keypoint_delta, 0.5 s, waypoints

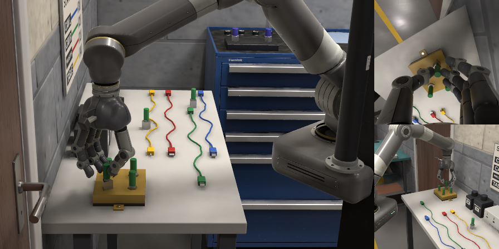R -169 615 1317, 0 100 0, -89 0 46, 12, tips 0 -16 175, 30 28 178, 0 19 176, -30 28 178. Base. Camera 1553, 1 36 93, 100 -3 0

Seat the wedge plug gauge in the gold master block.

R500519500504499498496499502t500498500i500502500m500501500r500502500 B500500501
